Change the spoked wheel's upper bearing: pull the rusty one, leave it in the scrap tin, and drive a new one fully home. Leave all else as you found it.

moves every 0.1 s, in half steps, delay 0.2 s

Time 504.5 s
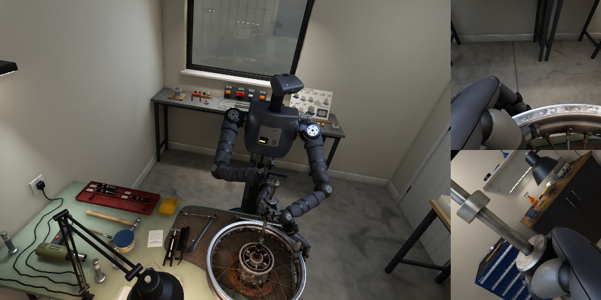C533 R571672415557507418418502443000t516552617i520557625m505537619r488546620l474565609e515712519 L621768428493579440401489498000t519465623i520451622m505451621r488450621l472448609e659721509

R502628512e485566545
R497448499e503462478
R501338502e510406442 Lt503461476m500510494
R504522513e492510509
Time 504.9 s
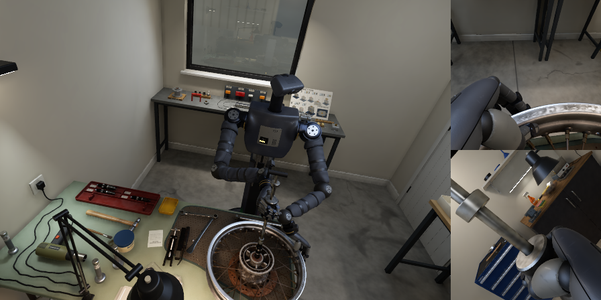C533 R572675415557508418418502443000t516552617i520557625m505538619r488546620l474565609e516712519 L621768428493579440401489497000t519464623i521449622m505450622r488450621l472448609e659721508

R502644512e483578552
R496496501e498490494
R500332500e511402439
R502470512e497482491
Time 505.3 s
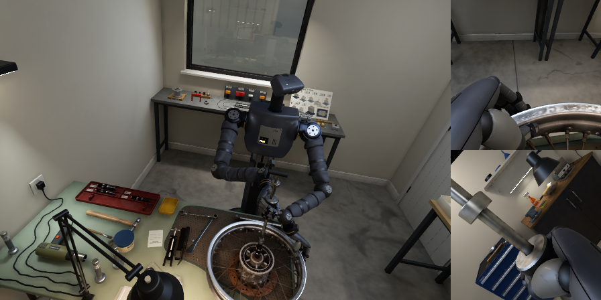C533 R572677415557508419418502442000t516552617i520557625m505537619r488546620l474565609e515712519 L621768428492579440401489497000t519464623i521450622m504450622r488450621l472448609e659721508

R501654515e483584556
R497538505e492512509
R499334496e511402439
R501422508e501456472 Lt503462477m501511493
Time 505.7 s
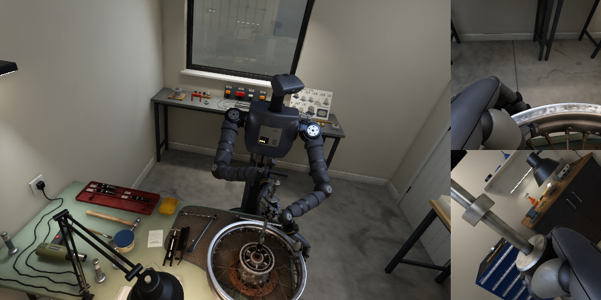C533 R572679416557508418418502443000t516552617i520557625m505537619r488546620l474565609e516712519 L621768429492579439401488497000t519464623i521450622m504450622r488450621l472448609e659721508

R503654516e482578554
R499572509e489532525
R497354497e511412446
R500382506e505436458
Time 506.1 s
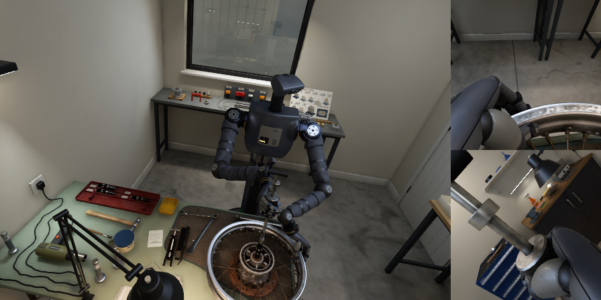C533 R572679416557509418418502443000t516552617i520557625m505537619r488546620l474565609e516711518 L621768429492579439401488498000t519464623i521450622m504450622r488450621l472448609e659721508

R505626515e485564545
R499688515e483594569
R496612508e490550539
R497518509e494506506 Lt503462478m501512493
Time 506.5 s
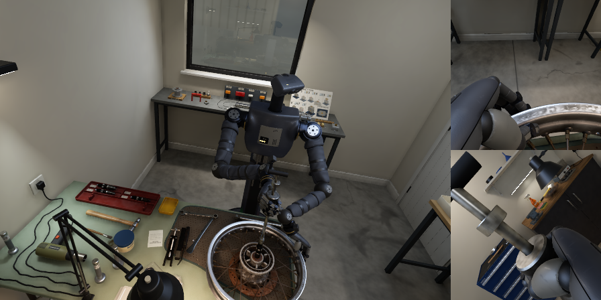C533 R572679416557508418418501443000t517552617i520557625m505537619r488546620l474565609e516710517 L621768429492579439401488498000t519464623i521450622m504450622r488450621l472448609e659721508

Re493496498
hold
hold
R497496509507500502500
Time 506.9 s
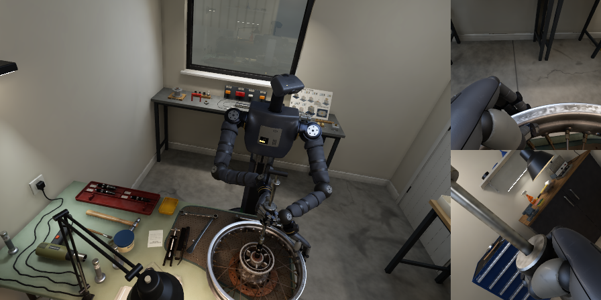C533 R572686416557507418418501443000t517552617i520557625m505537619r488546620l474565609e515717523 L621768429492579440401488498000t519464623i521450622m503451622r488450621l472448609e659721509

R498496513
R499472515
R499358509e502430449 Lm502512492
R501262504e514372415
R502418512e501456472
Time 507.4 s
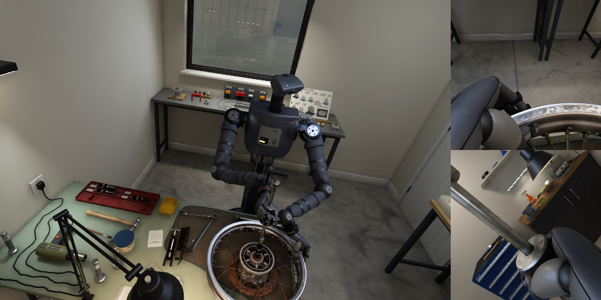C533 R572684416557508418418501443000t517552617i520557625m505538619r488546620l474565609e515716522 L621768428492579440401488498000t519464623i521450622m503451622r488450621l472448609e659721509

R499654515e483580556
R497570509e489532523 Lt504463478m501513491
R500348500e511410444
R503380509e505436458
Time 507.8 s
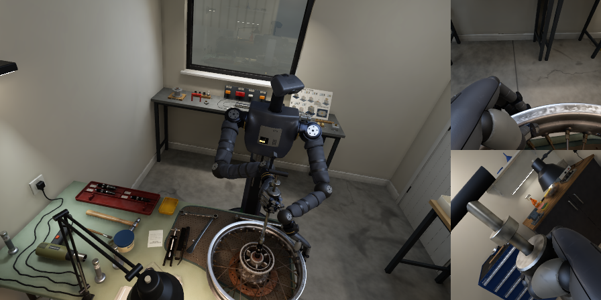C533 R572674417557508418418501443000t517552617i520557625m505538619r488546620l474565609e516711519 L621768429492579440401488498000t519464623i521450622m504451622r488450621l472448609e659721509

R504624518e484566547
R498602513e487552536
R498390501e510434459
R502352506e510420448 Lt503463479m500514490
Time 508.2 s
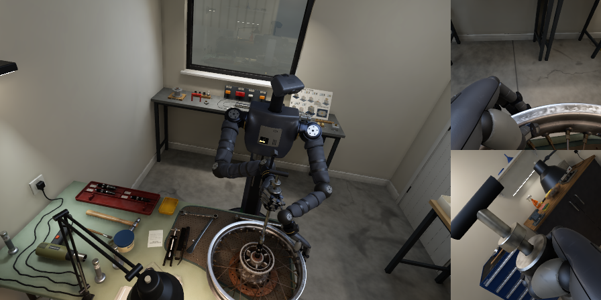C533 R572671417557507418418501443000t517552617i520557625m505538619r488546620l474565609e516710518 L621768429492579440401488498000t520464623i521450622m505451622r488450621l472448609e659721508

R504574518e488538527
R499628515e483568546
R496446501e503464478
R501336502e512408441
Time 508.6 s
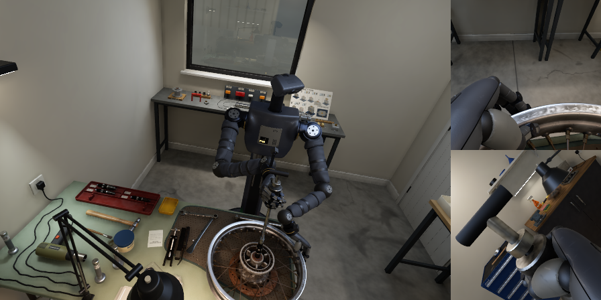C533 R572668417557507418418501443000t517552617i520557625m505538619r488546620l474565609e516708516 L621768429492579440401488498000t520464623i521450622m505451622r488450621l472448609e659721509

R503518516e494510508
R501644516e482580554
R497494503e498490494
R498330501e515402438
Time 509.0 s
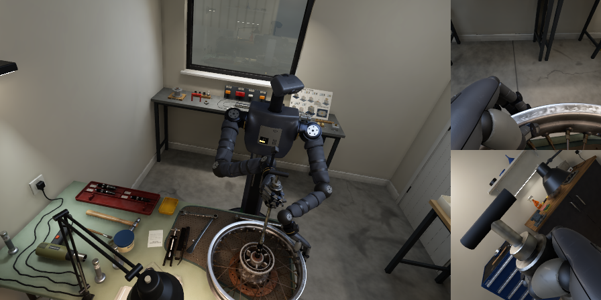C533 R572665417557507418418501442000t517552617i520557625m505538619r488546620l474565609e516707515 L621768429492579440401488498000t520464623i521450622m505451622r488450621l472448609e659721508

R503468514e497482491
R501654516e482584559 Lm501515490
R496536506e495514510
R498334501e515402438
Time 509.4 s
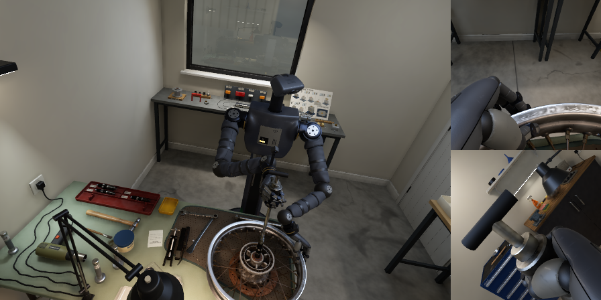C533 R572663416558507419418501442000t517552617i520557625m505537619r488546620l474565609e516706515 L621768428492579440401489498000t520464623i521450622m505451622r488450621l472448609e659721508

R502422512e501458472
R501662516e482584559
R497682516e484588566
R497584509507500502500e494536532
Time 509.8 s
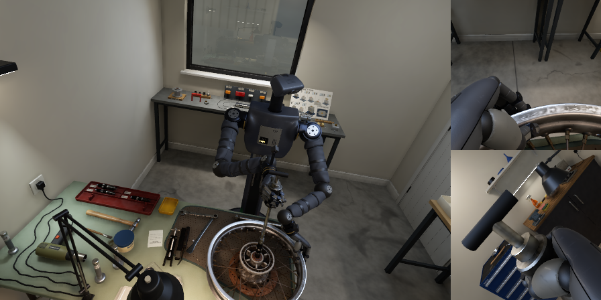C533 R572662416558507418418501442000t516552617i520557625m505537619r488546620l474565609e517705514 L621768428492579440401489498000t520464623i521450622m504451622r488450621l472448609e659721509

R497506511e497502503
R501494515e495496497 Lt504464480i498521489m502515489
Re495496497
Re495496497
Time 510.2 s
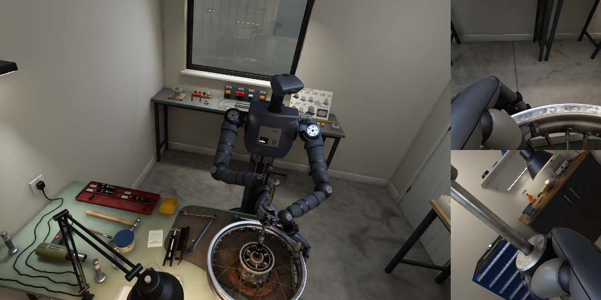C533 R572686417558508419418501442000t517552617i520557625m505538619r488546620l475565609e515717523 L621768428492579439401489498000t520464623i521450622m504451622r488450621l472448609e659721509

R497496509507502502500
R498494513
R497486516e493494498
R495384510e499444458
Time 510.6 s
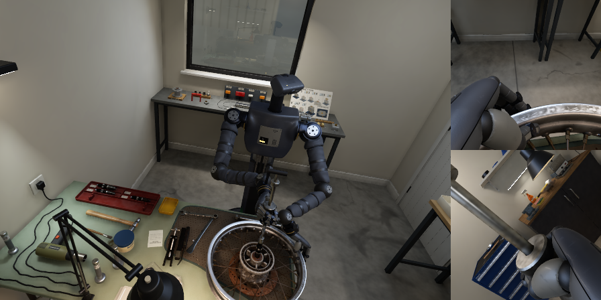C533 R572686417558508419418501442000t517552617i520557625m505538619r488546620l475565609e515717523 L621768428492579440401489498000t520464623i521450623m504451622r488450621l472448609e659721509

R497260503e513372411
R501370510e506432454
R499624515e484566547 Lt503464480i498521488m502516488
R496602514e485552539 Lt502459475i498519490m501506498
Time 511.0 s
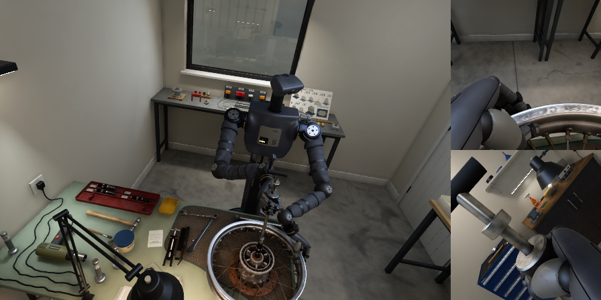C533 R572661416557507418418502443000t517552617i520557625m505538619r488546620l474565609e517704514 L621768428492579440401489498000t520464623i521450623m504451622r488450621l472448609e659721509

R497390503e508434460
R500352506e510418446
R504574518e489540529 Lt502461476i498521489m500509495
R499628515e484570547
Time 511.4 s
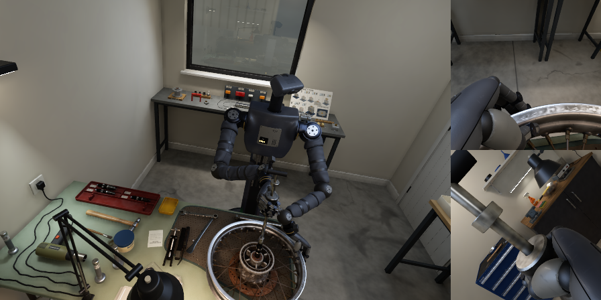C533 R571664416557507418418502443000t517552617i520557625m505538619r488546620l474565609e516706515 L621768428493579439401489498000t520463623i521449623m505450623r488450621l472448609e659721509

R496444501e503466478
R499336503e512410441
R503518516e490510509
R499646517e481580557
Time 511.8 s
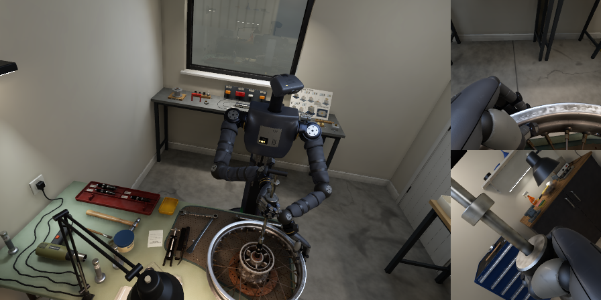C533 R572675417558509419418502442000t517552617i520557625m505538619r488546620l474565609e516708516 L621768428492579439401488497000t519463622i521448623m503450623r488450621l472448609e659721508

R495494504e499492496
R498328501e513404439 Li499522488m502510494
R503468514e497484491
R501656516e482586559
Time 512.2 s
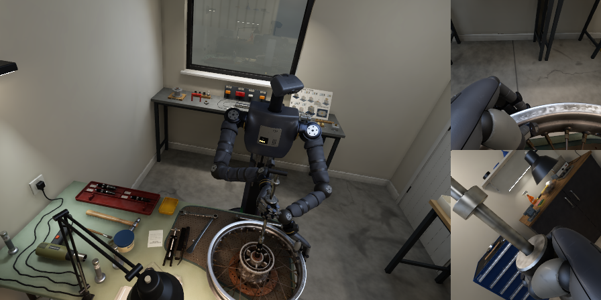C533 R571671416557508419418502442000t517552617i520557625m505538619r488546620l474565609e516710517 L621768428492579439401489497000t519463622i521448623m503450623r488450621l472448609e659721509

R494534506e493514511
R496332501e513402439
R502422512e501456472
R501654516e481582557 Lm501511493
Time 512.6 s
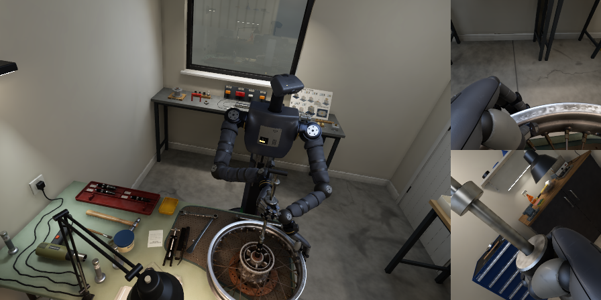C533 R572679417558510419418502442000t516552617i520557625m505538619r488546620l474565609e516711518 L621768429492579439401488498000t519463622i520448623m505450623r488450621l472448609e659721509

R495570510e489536525
R496350499e513414445
R501380508e505436458
R502624518e482566548 Lt504463477
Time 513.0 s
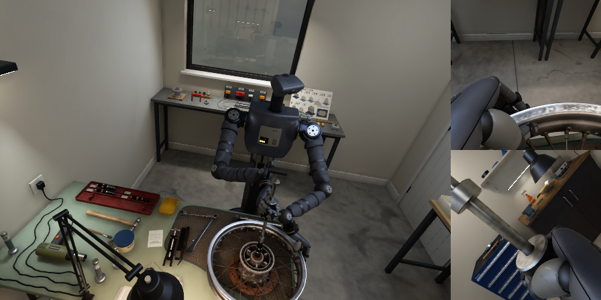C533 R572676417558508419418502442000t517552617i520557625m505538619r488546620l474565609e516712519 L621768428492579440401488498000t519462622i520448623m502450623r488450621l472448609e659721509

R497688516e480596572
R495608510e490550541
Re494506508
R500494513
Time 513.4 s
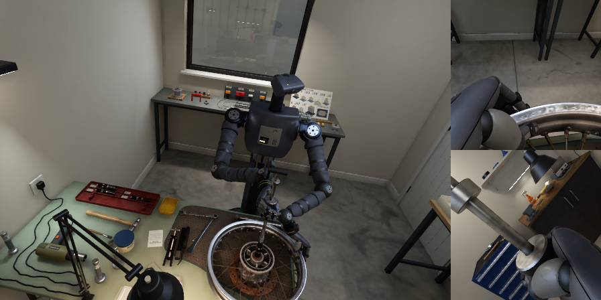C533 R572683418558508419418501442000t517552617i520557625m505538619r488546620l474565609e515716522 L621768429492579439401488498000t519462622i520448623m502450623r488450621l472448609e659721509

R498494513
R494500515e491500503
R493508517e490504508
R496424512e496466474 Lt503463478m503511492
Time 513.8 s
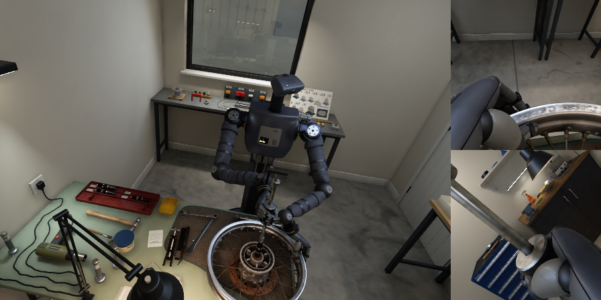C533 R572686417557508419418501443000t517552617i520557625m505538619r488546620l474565609e515717523 L621768429492579440401488498000t519462622i520448623m502450623r488450621l472448609e659721509

R497284505e510392421
R499332509e505414439
R497574518e487540530
R496642512e484576554
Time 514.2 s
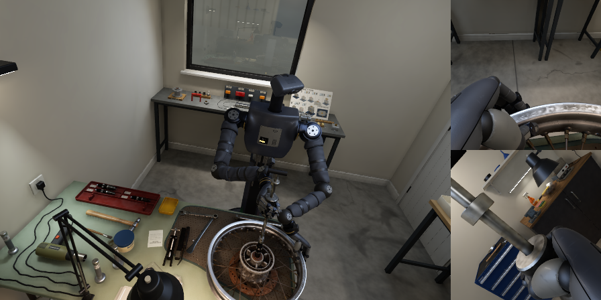C533 R572667417557508418418502443000t517552617i520557625m505538619r488546620l474565609e516708516 L621768428492579440401488498000t519463622i520448623m505449623r488450621l472448609e659721509

R495442504e504468480
R497334505e510410440 Lm500513491
R502516518e490510509
R499656515e482582561
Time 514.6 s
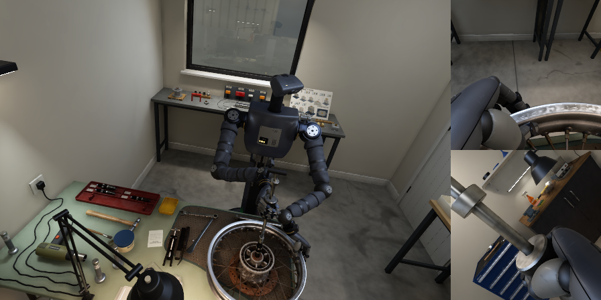C533 R571671417557508418418502443000t517552617i520557625m505538619r488546620l474565609e516710517 L621768428492579440401489498000t519463622i520448623m505449623r488450621l472448609e660721509

R493496504e497498499
R496328501e513408437
R503466516e497486491
R499658517e483584563
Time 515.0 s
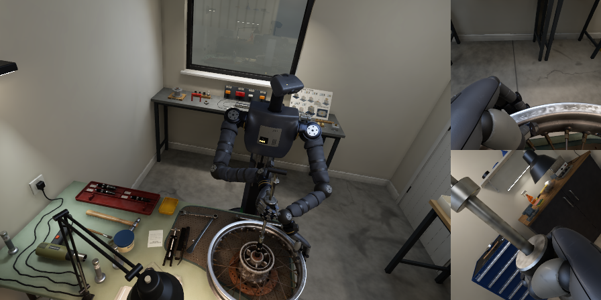C533 R571674417557508418418502443000t517552617i520557625m505538619r488546620l474565609e515711519 L621768428492579439401489498000t519462622i520448623m503450622r488450621l472448609e659721509

R494540506e492520515
R496330501e511408439
R503418514e499460473
R502648520e482578559
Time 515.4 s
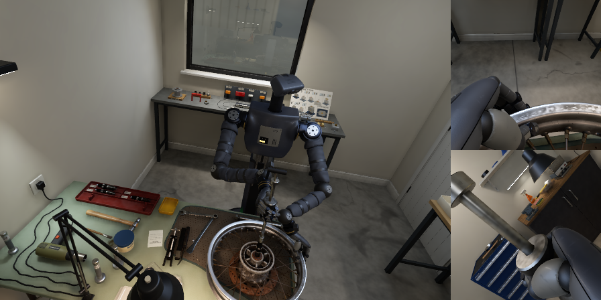C533 R571677417557509419418502442000t517552617i520557625m505538619r488546620l474565609e515713520 L621768428492579439401489498000t519462622i520448623m503450622r488450621l472448609e659721509

R492578509e489542529
R494350502e511418446
R501380510e505440458
R504620520e484564547 Lt503464479
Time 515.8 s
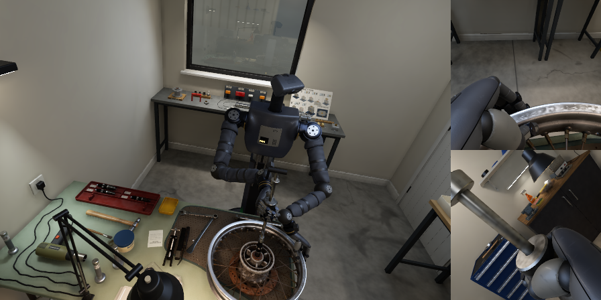C533 R571679418558509419418502442000t517552617i520557625m505538619r488546620l474565609e515714520 L621768428492579439401488498000t519462622i520448623m503450622r488450621l472448609e659721509

R495612510e487560542
R492386503e508438460
R498350507e508422447
R504572520e487538530
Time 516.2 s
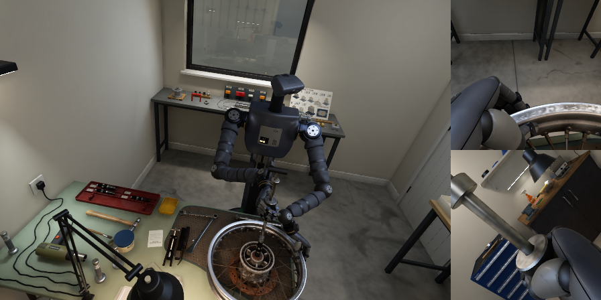C533 R572681418557511419418502442000t517552617i520556625m505538619r488546620l474566609e515714521 L621768429492579439401488498000t519463622i520448623m503450622r488450621l472448609e659721509

R496704514e482604578
R493632511e492564553
Re496512514 Lm502514491
R501490515e494496500
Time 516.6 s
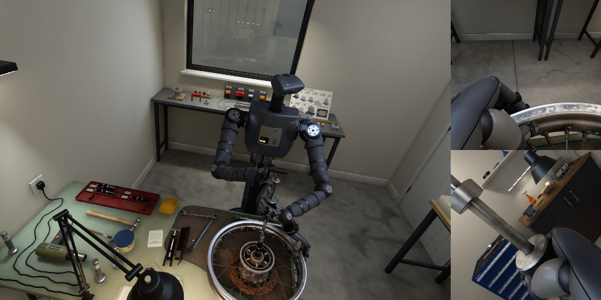C533 R572684418558509419418501442000t517552617i520556625m505538619r488546620l474566609e515717523 L621768429492579439401488498000t519463622i520448623m503450622r488450621l472448609e659721509

Re493496498
hold
hold
R497490509
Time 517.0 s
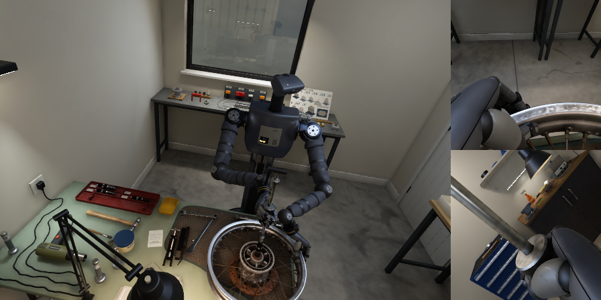C533 R572689418557509418418501443000t517552617i520556625m505538619r488546620l474566609e515718525 L621768429492579439401488498000t519463622i520449623m504450622r488450621l472448609e659721509

R497466511e494486489
R496352506e501430445
R495258504e513376411
R498414513e501458470
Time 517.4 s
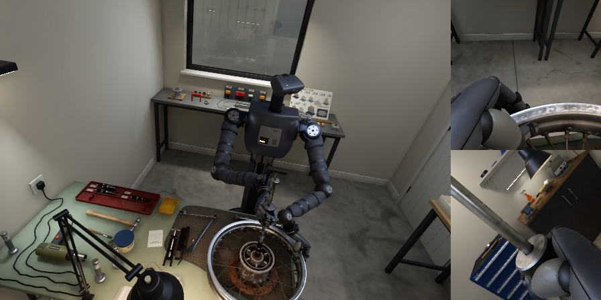C533 R572687418557509418418501443000t517552617i520556625m505538619r488546620l474566609e515718524 L621768428492579440401488498000t519463622i520448623m504450623r488450621l472448609e659721509

R499650515e483580558
R494574508e490540528
R495344504e510416446 Li499521489m501515490
R499376511e503438459
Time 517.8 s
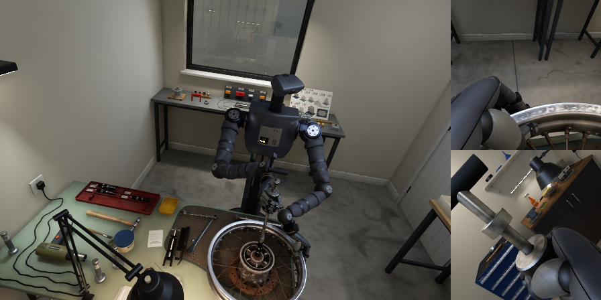C533 R572677418557509419418501443000t517552617i520557625m505538619r488546620l474566609e515713520 L621768429492579440401488498000t519463622i520449623m504450622r488450621l472448609e659721509

R502618518e484564547
R495610510e486558540
R494386502e507436458
R498348507e508422447
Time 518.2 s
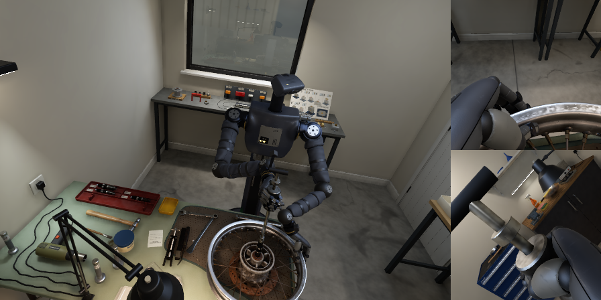C533 R572674418557509419418501442000t517552617i520557625m505538619r488546620l475566609e515712519 L621768429492579440401488498000t520463622i521449623m505450622r488450621l472448609e659721509

R502568520e489538529
R497640511e484576554
R492438503e503466478
R497332503e511410439
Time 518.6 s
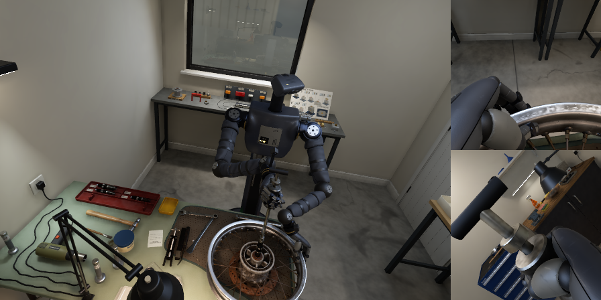C533 R572663418557509418418501443000t517552617i520556625m505538619r488546620l475566609e515710518 L621768429492579440401488498000t520463622i521449623m505450622r488450621l472448609e659721509

R504514518e492510509
R499654515e484582560
R492492503e499496498
R496322501e513406437 Lt503464480m501515489
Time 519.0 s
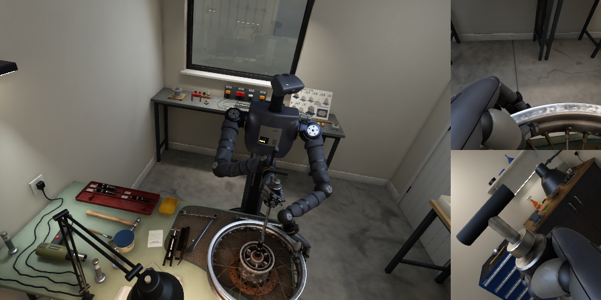C533 R572667418557509418418500443000t517552617i520556625m505538619r488546620l475566609e516708516 L621768429492579440401488498000t520463622i521449623m505450622r488450621l472448609e659721509

R503462516e496484489
R502656518e482584561
R493536504e494520515
R494326500e513406439
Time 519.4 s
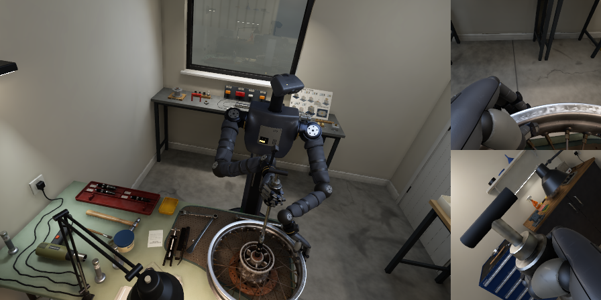C533 R572665418557509418418501443000t517552617i520556625m505538619r488546620l475566609e516707516 L621768429492579440401488498000t520463623i521449623m504450622r488450621l472448609e659721509

R501416515e501460472
R502646520e483578558
R494576508e490540528
R494346500e511416444
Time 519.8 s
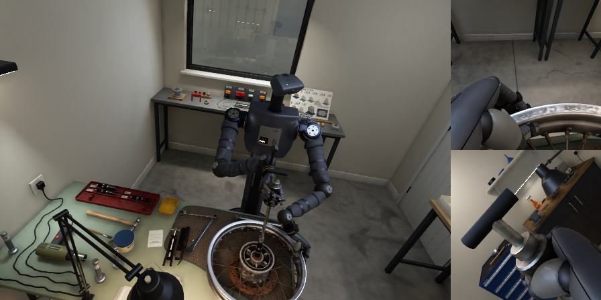C533 R572663418557509418418501443000t517552617i520556625m505538619r488546620l475566609e516706515 L621768429492579440401488498000t520463623i521449623m504450622r488450621l472448609e659721509

R499378511e505440458
R504618520e487564549
R497608509e487558542
R492384503e507436458
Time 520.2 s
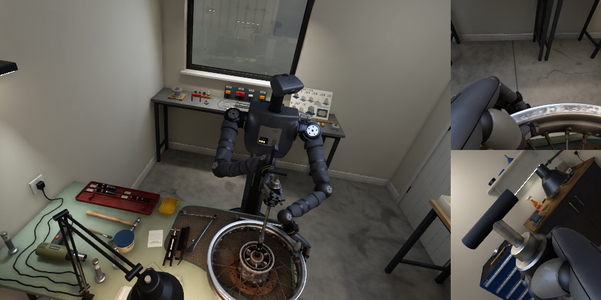C533 R572662418557509418418501443000t517552617i520556625m505538619r488546620l474566609e516705514 L621768428492579440401488498000t520463623i521449623m504450622r488450621l472448609e659721509

R498348507e508422447
R504568520e489540529
R497640511e484576554
R492438501e503468478
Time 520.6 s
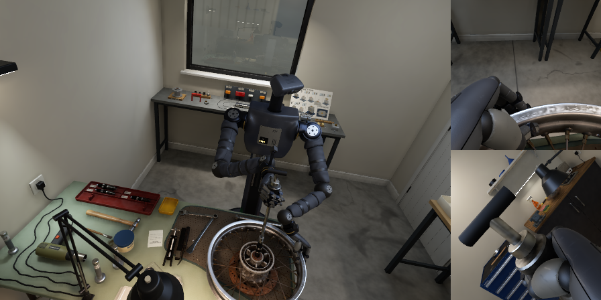C533 R572660418557509418418501443000t517552617i520556625m505538619r488546620l474566609e516704514 L621768428492579440401488498000t520463623i521449623m504450622r488450621l472448609e659721509

R497330503e511412439
R504512518e492510509
R499652515e484582560
R492492503e499496498
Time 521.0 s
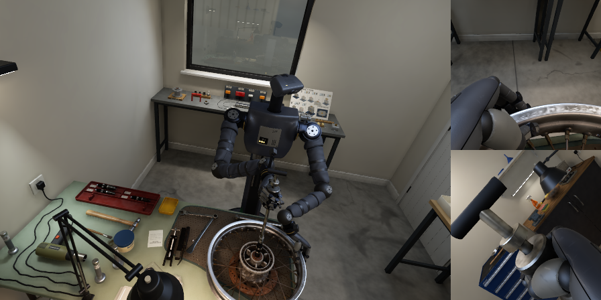C533 R571660417557509418418501443000t517552617i520556625m505538619r488546620l474566609e517704514 L621768428492579440401488498000t520463623i521449623m504450622r488450621l472448609e660721509

R496324501l498497500e513406437
R503460516e497484491 Lt502464480m502516488
R502678518e483594569
R493674511e485586568
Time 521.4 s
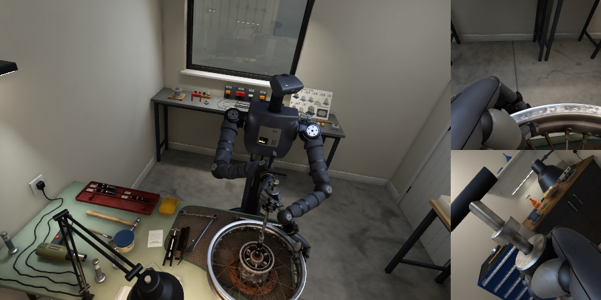C533 R571661417557509418418501443000t517552617i520556625m505538619r488546620l474566609e517705514 L621768428492579440401488498000t520463623i521449623m504450622r488450621l472448609e660721509

R493560511e494528527
Re496500501
hold
hold
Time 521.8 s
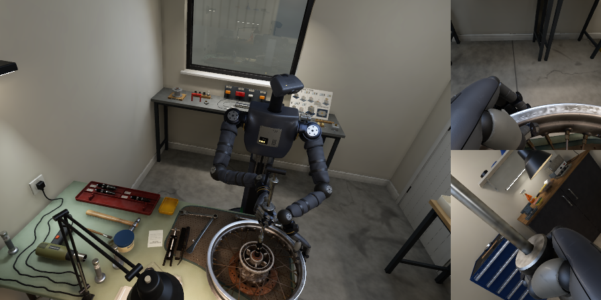C533 R571689418557509419418501443000t517552617i520556625m505538619r488546620l474566609e515718524 L621768428492579439401488498000t520463623i521449623m504450622r488450621l472448609e660721509

hold
R496468512e495488491
R496352508e501432447
R498256507e513376411
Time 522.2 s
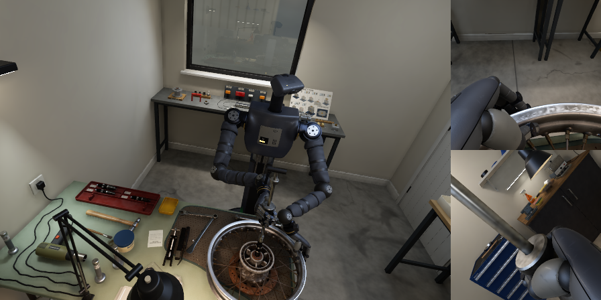C533 R572688418557509419418501442000t517552617i520556625m505538619r488546620l474566609e515719524 L621768428492579439401488498000t520463623i521449623m504450622r488450621l472448609e659721509

R499412515e501458470
R497646516e483578558
R494574508e490540528
R495344504e511416444
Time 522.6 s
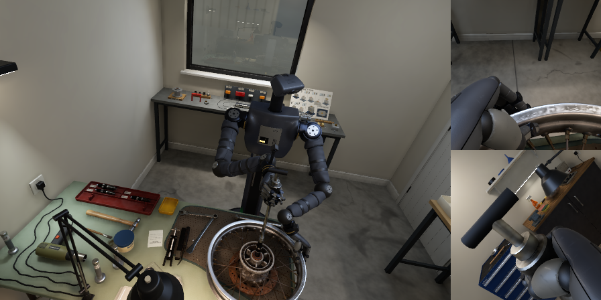C533 R572663419557509419418501443000t517552617i520556625m505538619r488546620l475566609e516706515 L621768429492579439401488498000t520463623i521449623m504450622r488450621l472448609e659721509

R500376513e505440458
R502616520e485564549
R494612508e487560542
R494384500e507438458
